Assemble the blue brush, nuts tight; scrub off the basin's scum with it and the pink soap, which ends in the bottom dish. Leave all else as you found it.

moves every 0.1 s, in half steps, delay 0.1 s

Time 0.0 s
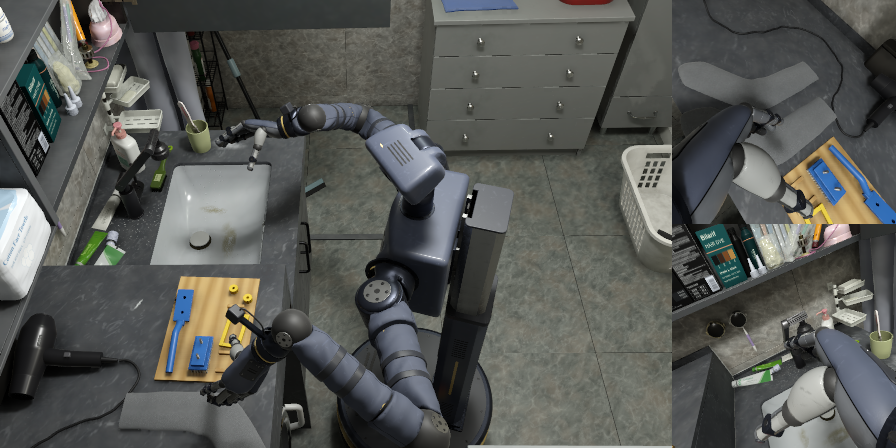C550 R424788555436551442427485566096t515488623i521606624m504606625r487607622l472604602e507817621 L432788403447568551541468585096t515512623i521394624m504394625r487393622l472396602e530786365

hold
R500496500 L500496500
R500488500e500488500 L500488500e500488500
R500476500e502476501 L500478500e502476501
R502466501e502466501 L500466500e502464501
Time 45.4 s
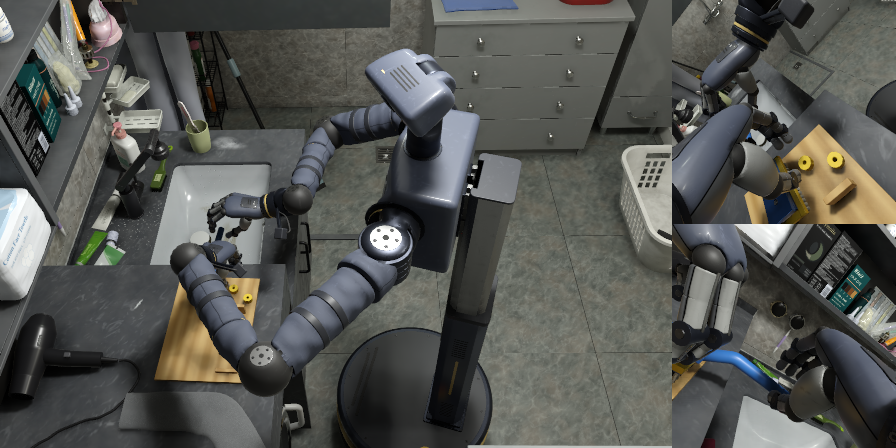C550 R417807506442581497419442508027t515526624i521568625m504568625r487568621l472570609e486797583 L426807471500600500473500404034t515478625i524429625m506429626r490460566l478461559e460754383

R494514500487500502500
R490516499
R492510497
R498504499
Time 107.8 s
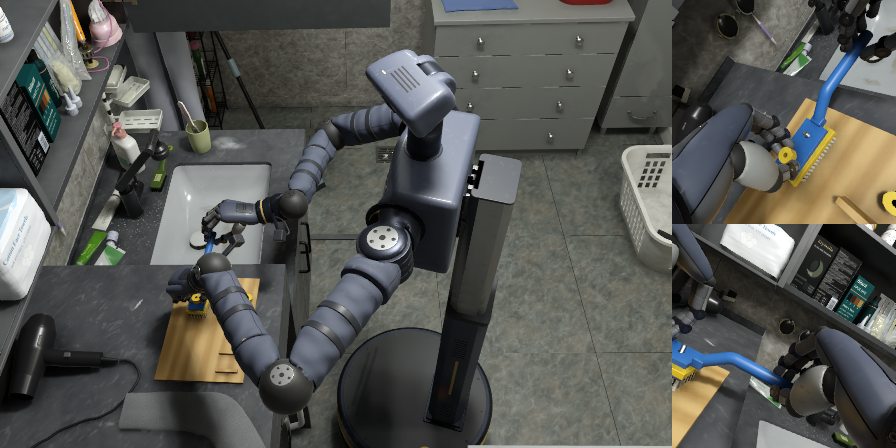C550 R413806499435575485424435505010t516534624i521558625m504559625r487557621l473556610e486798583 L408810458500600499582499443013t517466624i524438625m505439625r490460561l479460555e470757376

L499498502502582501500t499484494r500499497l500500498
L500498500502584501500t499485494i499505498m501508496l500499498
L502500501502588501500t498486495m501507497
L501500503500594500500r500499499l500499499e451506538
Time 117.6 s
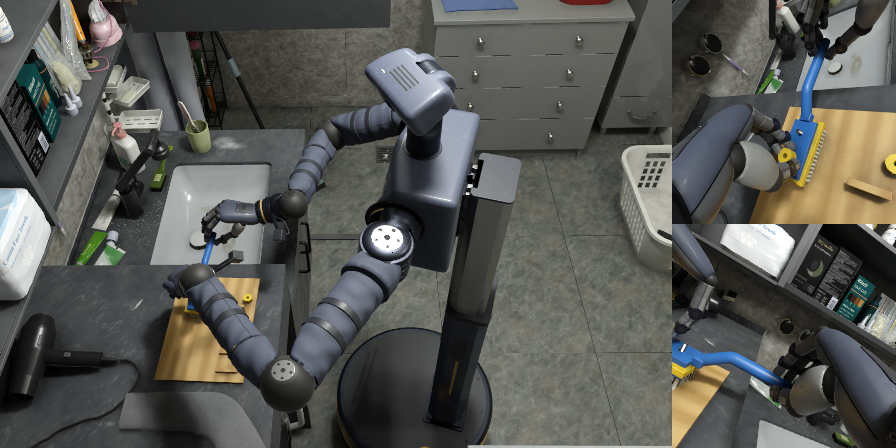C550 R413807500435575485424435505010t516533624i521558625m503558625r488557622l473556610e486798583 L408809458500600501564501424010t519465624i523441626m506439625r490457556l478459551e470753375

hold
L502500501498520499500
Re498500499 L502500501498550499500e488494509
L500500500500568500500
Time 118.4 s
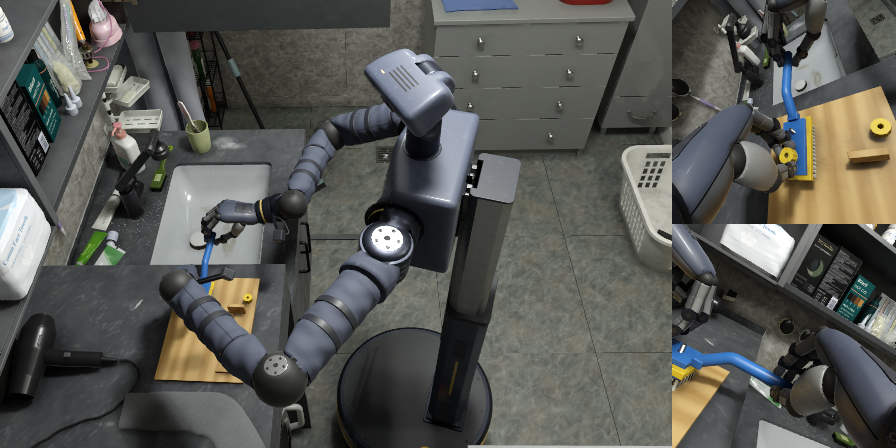C550 R412807500435575485424435505010t515533624i521558625m504558625r488556622l473556610e486798583 L408810458500600500531500405011t514466624i523440626m505441624r490457556l478459551e467752377

hold
hold
hold
L500500500500542500500
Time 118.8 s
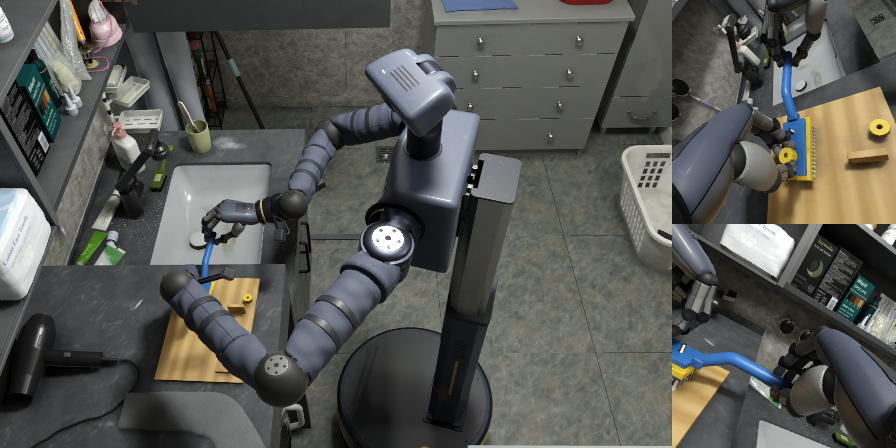C550 R413807500435575485424435505010t515533624i521558625m504558625r488556622l473556610e486798583 L408810458500600500531500405011t513466624i523440626m505441624r490457556l478459551e467752377

L502498501499578502500
L501498503500564500500
L501500503500528500500
hold
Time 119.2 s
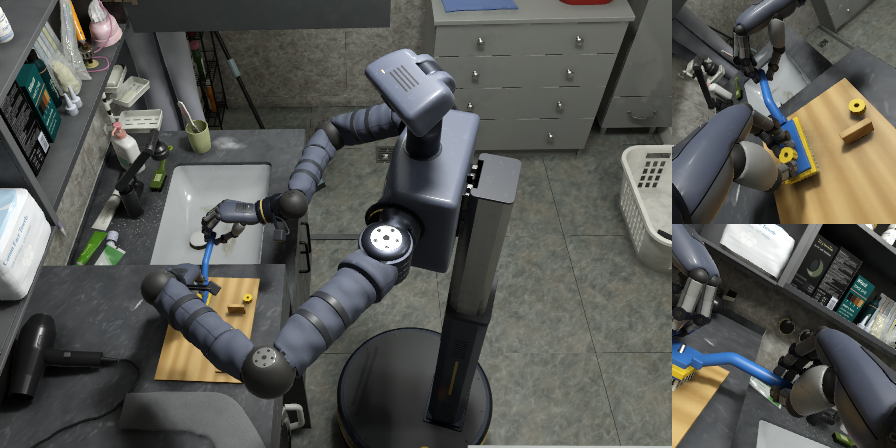C550 R412807500435575485424435506010t515533624i521558625m504558625r488556622l473556610e486798583 L408810458500600500494500400011t515466624i523439626m504442624r490457556l478459551e462753382

hold
hold
hold
L499500502
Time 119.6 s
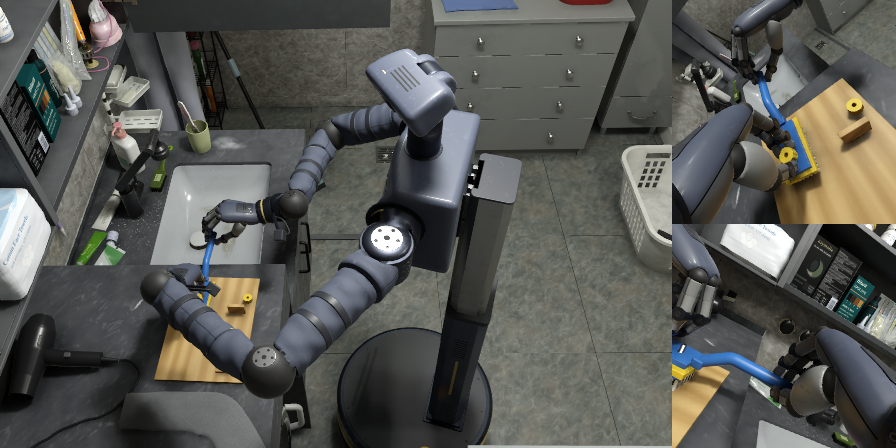C550 R413806499435575485424435505010t515533624i521558625m504558625r488556622l473556610e486798583 L408809458500600500493500400011t516466624i523439626m504442624r490457556l478459551e461753382

hold
hold
Lt494469485i497521491m501511495
L502498501500516500500
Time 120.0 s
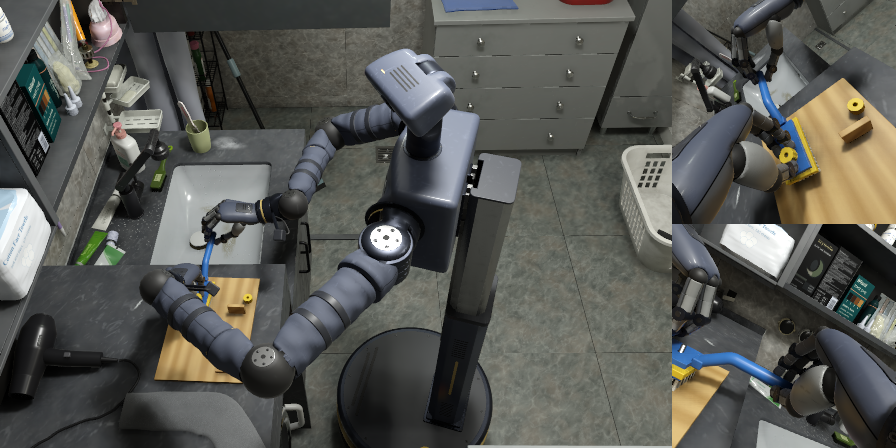C550 R413807500435575485424435506010t515533624i521558625m504558625r488556622l473556610e486798583 L408809458500600500493500400011t516466624i523439626m504442624r490457556l478459551e461753382

L500500500500558500500
Rt500519493m501495498r501496498 L499500502500582500500
L501500503500558500500t491469485i497523490
Lt498470486i497527489m501507497
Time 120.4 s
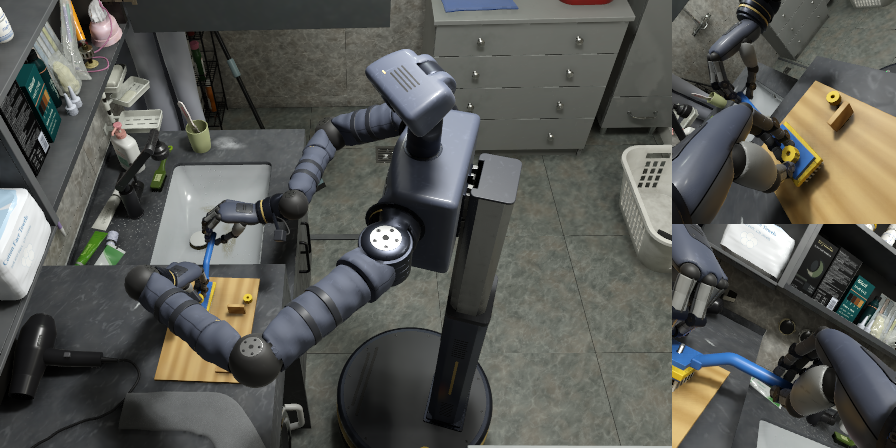C550 R413807499435575485424435505010t515533624i521558625m504559625r488557622l473556610e486798583 L408809458500600501456501410001t506460621i522439626m505448622r490457556l478459551e455754388

Lt514476489i499520492m500509495
Rt502509497i499495498m500497499r499501500l500503500 Lt514485493i501505498m499512494
Lt513486494i500499502m498515493
Rt501493504i500503502m499501502r499503502 L497500501t508514508i504485508m499502501r500502507l501502506
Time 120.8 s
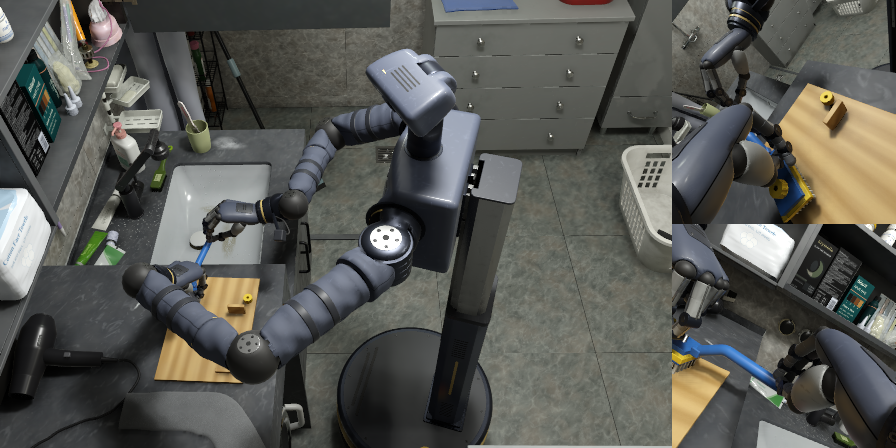C550 R413806499435575485424435505000t514545620i521553624m505554623r488554620l473557610e486798583 L408809458500600500453500412000t507447616i520461617m507442625r490457556l478459551e454755389

Rt501497502i500501500m499502501 Lt508511508i504489508m500505500r500502510l501502508
Rt501494503i501502501m499502501 Lt507509506m500507499r500502509
Rt501501500i500499500m500499500 Li501497501m500504498
R504496499i500500501m501500500r500502500l500501500 L502496501500496500500t502501500i499499499m500501499l500500501
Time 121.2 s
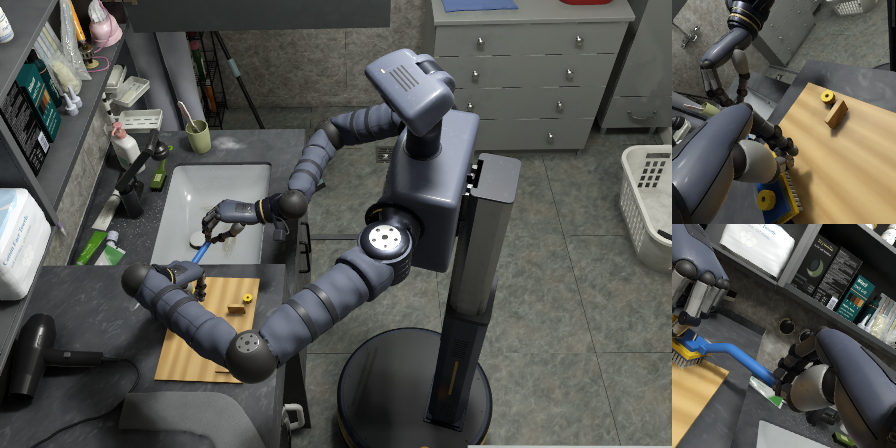C550 R412807500435575485424435505001t515540623i521555624m504556624r487556622l473559610e486798583 L408809458500600500453500412000t514457624i524449626m507446626r490460565l479461559e454755390

R509490503t500495501i500506501m500506501r500507500l499506500 L500490500500486500500t501507501i501493500m500494500
R512484502500502500500t500484501i500514500m500511500r500511500l499513500 L498484499500472500500t501514500i502484500m500487500
R511482498500506500500t499481501i500516500m500516500r500514500l500511500 L496478499500454500500t501516500i501484499m500486500
R505484487500516500500i500512500r500509500l501509500 L492476497500440500500i499487499m500490500
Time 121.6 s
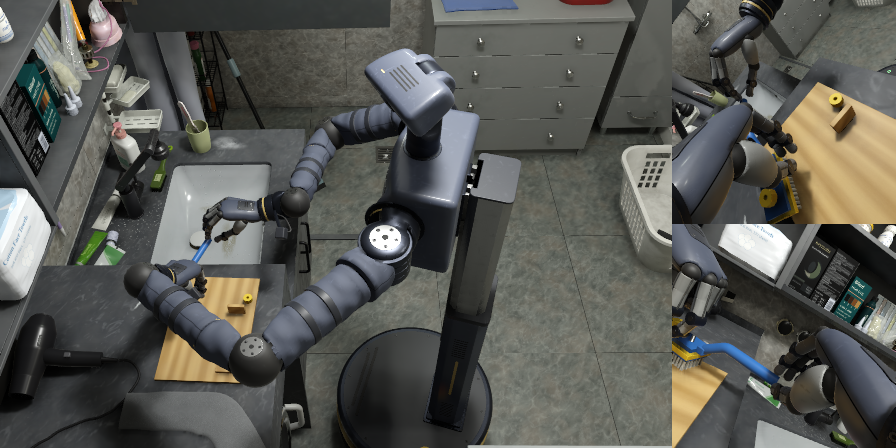C550 R414804500435575486424435506016t515532624i521563625m504563625r487564622l472567610e486798583 L408807458500600500466500406012t515466624i525441626m507438625r490460566l479461559e456754388

R495488473503530499500r500506500l501506500 L487482495500432500500i499493500
R488492466503536499500t500497500e469496408 L482490496500428500500
R490494469501534498500e466478420 L480496495500426500500
R492496480500524500500e472474446 L480498497500426500500
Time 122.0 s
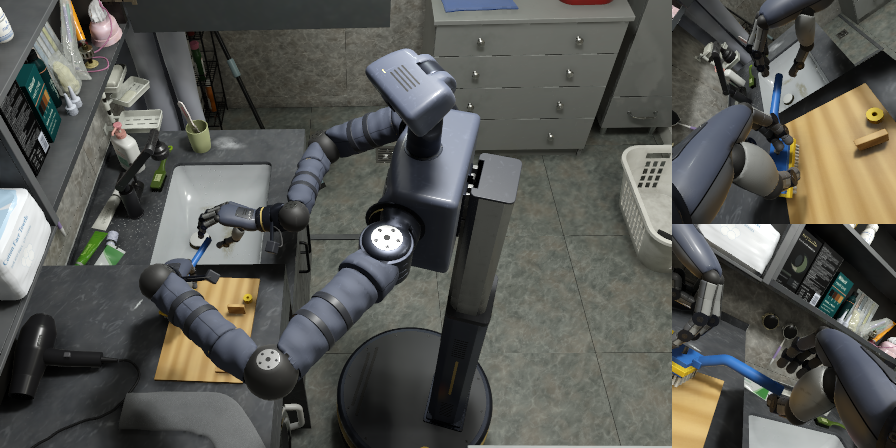C550 R413802495434575500427436521036t515522624i521572625m504573625r487572622l473575610e482798570 L405804457500600500516500401029t515475624i524431625m507431625r490460566l479461559e463753381

R498496493 L480496502502426501500
L482498502500428500500
L483498500499432502500e505490498
L484500498500436500500
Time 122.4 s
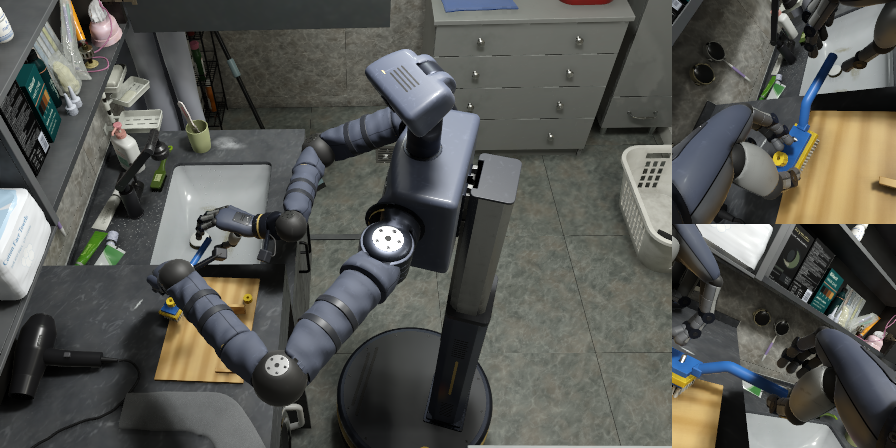C550 R413801493434575505428436527036t515521624i521572625m504573625r487572622l473575610e478795563 L400803457500600500564500423029t515475624i524431625m507431625r490460566l479461559e467752378

L484500498500438500500
L484504498500438500500
L484504498500438500500
L484502498500438500500
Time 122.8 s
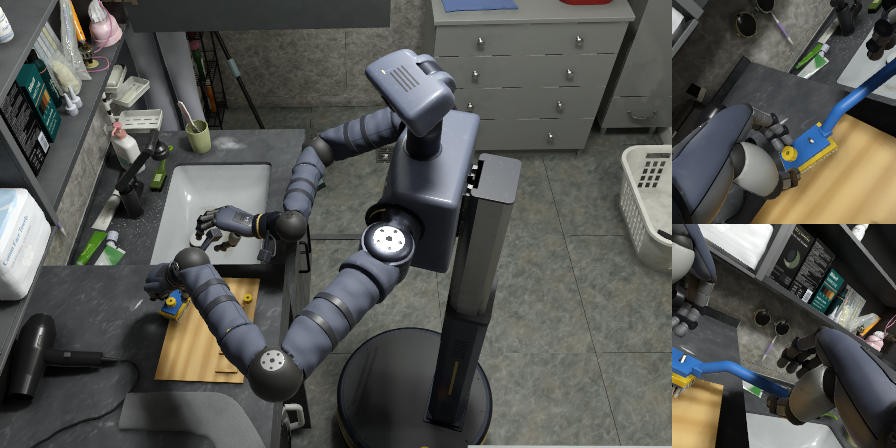C550 R412801493434575505428436527036t515521624i521572625m504573625r487572622l473575610e478795563 L397804456500600500592500460029t515475624i524431625m507431625r490460566l479461559e465751379

L485502499500440500500
L487502500500446500500e469490527
L489502500498460499500
R500500500 L494500500498476499500
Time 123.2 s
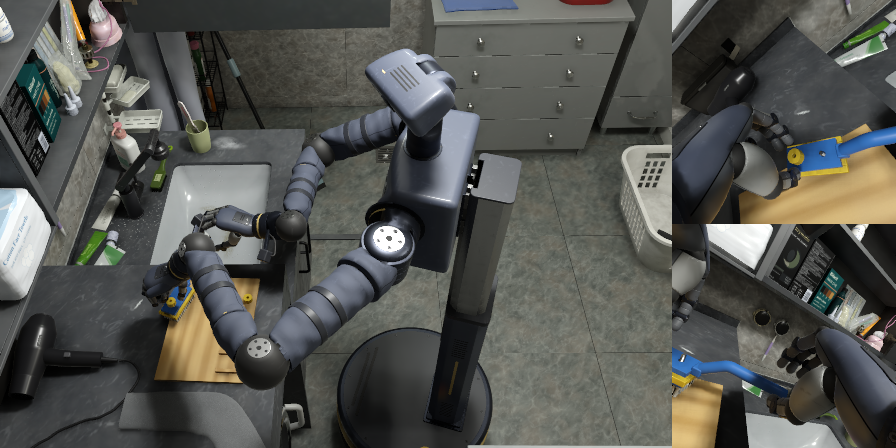C550 R412801493434575505428436527036t515521624i521572625m504573625r487572622l473575610e478795563 L394804456500600501600500500029t515475624i524431625m507431625r490460566l479461559e459750384

L498500499500490500500
hold
hold
hold
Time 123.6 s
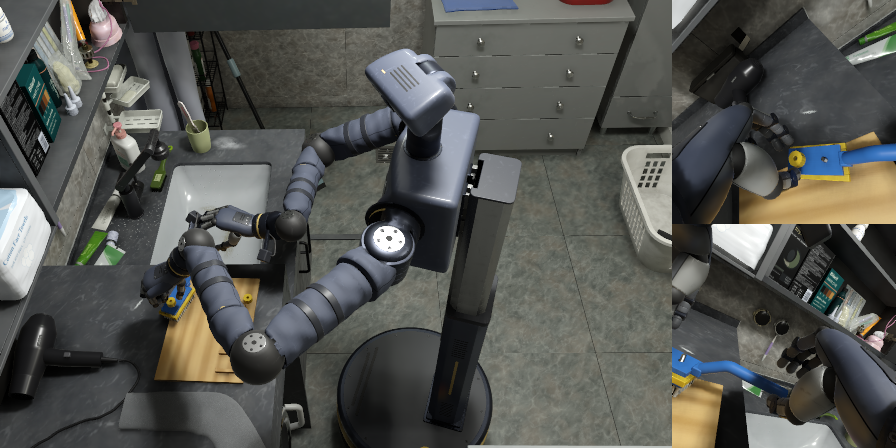C550 R412801493434575505428436527036t515521624i521572625m504573625r487572622l473575610e478795563 L393804456500600500600500507029t515475624i524431625m507431625r490460566l479461559e457749386

R494510500500502500500t500502500i500499500r500499500l500498500 L499510502t500498500i500501500m500501500
R485520499500504500500t501508499i500496499m500499500 L499522504t501493499i500503499m500503499r500500499l500500499
R484522498501504498500t501503500i500499500m500500501 L499526502t500498500i500501500m500501500r500499500l500500501
R485518499t501508499i500496499m500498500 L498520499t500494499i500503499m500503499r500500499l500500499
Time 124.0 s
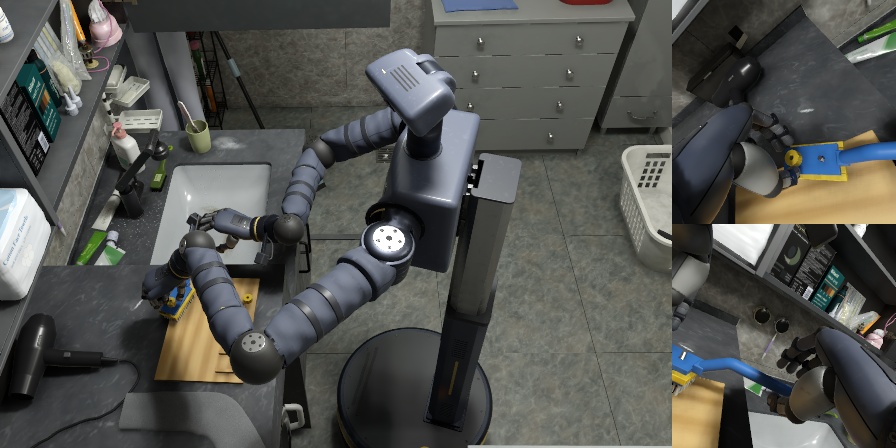C550 R410804493435575506429436528031t515525624i521570625m504572625r487572622l473573610e479796562 L393807456500600500600500507024t515472624i524433625m507433625r490460566l479461559e457750387

R492510499t500497500i500501500m500498500 L500510500t499503501i500500501m500500501r500500501l500500501
L501504503
Rt499495501i500502501
Rt500502501i500498501m500497501r500495500l500497500 Lt500501500i500501500
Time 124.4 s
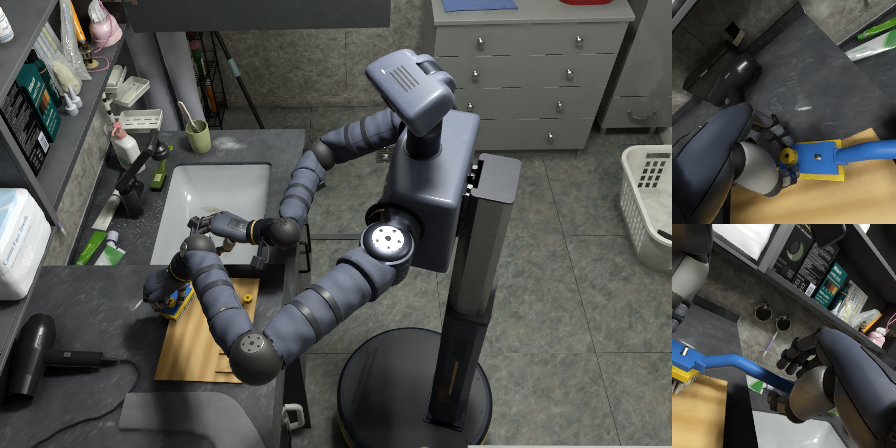C550 R409806493435576507428436528031t515525624i521570625m504570625r487571622l473573610e479796561 L393809456500600500600500507025t515473624i524433626m507433626r490460566l478461560e456751387

Ri500496500m500496500r500494500l500496500 Lm500501500
Rt500505500i500494500m500495500r500494500
Rt500505500i500494500m500494500r500494500l500496500
R499500502t500505500i500495500r500494500l500495500
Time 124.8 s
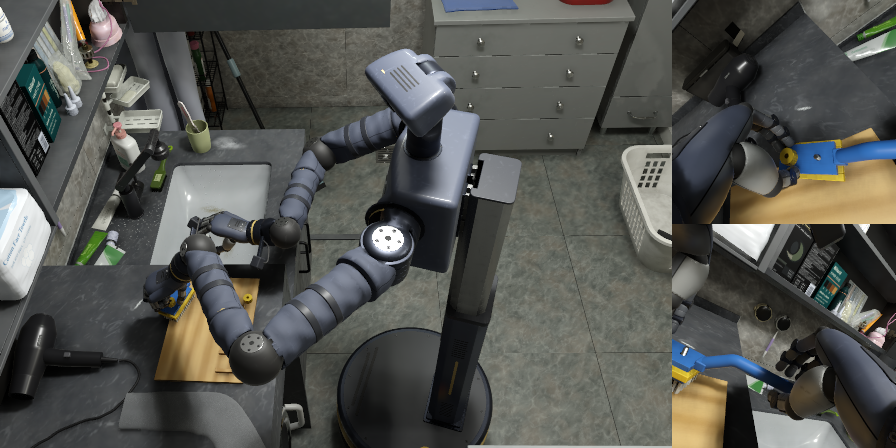C550 R409806493435576507428436528023t515528625i521566625m504566625r487565622l473570610e479796561 L393810456500600500600500507024t515473624i524434626m507434626r490460566l478461560e456751387

Rt500504500i500494500m500495500r500494500l500494500
Rt500505500i500494500m500494500r500494500l500494499
Rt499505500i500495500l500494499
Rt500502499i500499499m500500499r500498499l500493500
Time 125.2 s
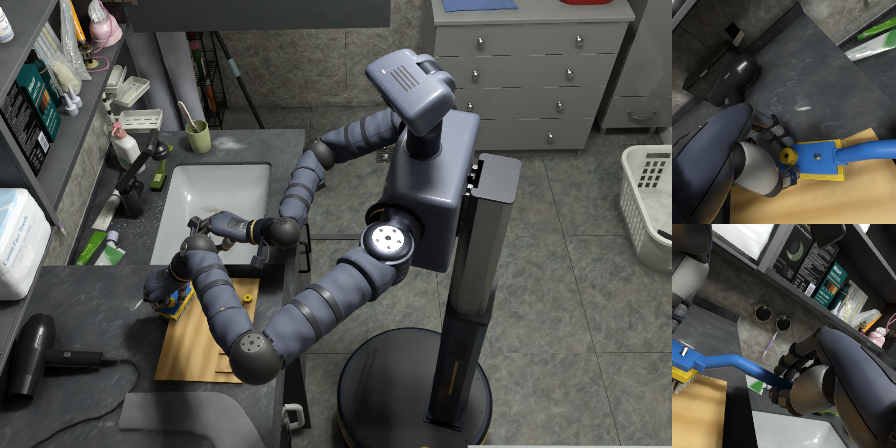C550 R409806493435576507428436528013t515531625i521559626m504560626r487559622l473563609e479796561 L393809456500600500600500507024t515473624i524434626m507434626r490460566l478461560e456751387

Rt501510497i500497499m500499499r500497499
Rt502517494i500493497m500497498r501496498
Rt502521492i499490496m500495498
hold
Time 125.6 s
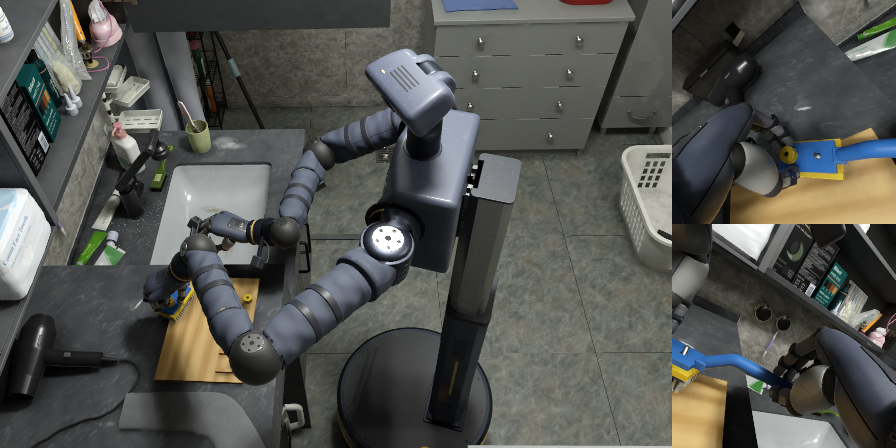C550 R409806493435576507428436528011t516533624i521558625m504559625r487559622l472557610e479796561 L393809456500600500600500507024t515473624i524434626m507434626r490460566l478461560e456751387

Ri499490497m500494498l500499500
hold
hold
L498500499
Lt500496500i500501500m500505500
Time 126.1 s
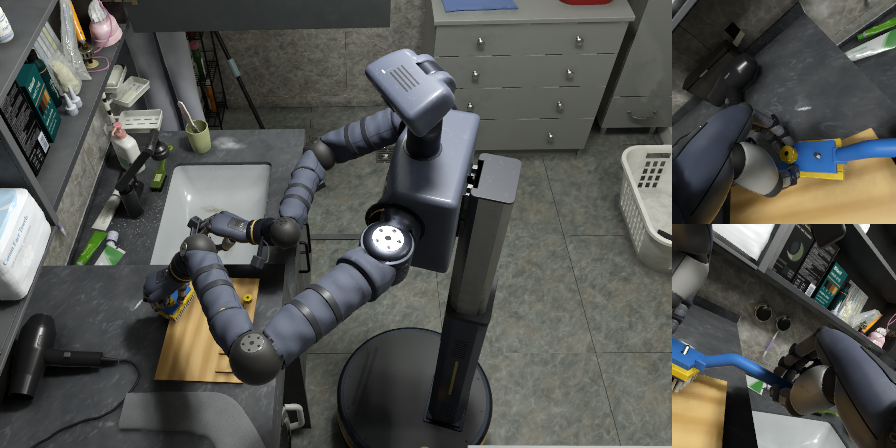C550 R409806493435576507428436528010t516534624i521558625m504559625r488558622l472556610e479796561 L393809456500600500600500507024t515473624i524434626m507434626r490460566l478461560e456751387

Lt500495500m500506500
Lm500506500
Lt500496500m500501499
Lt500496500
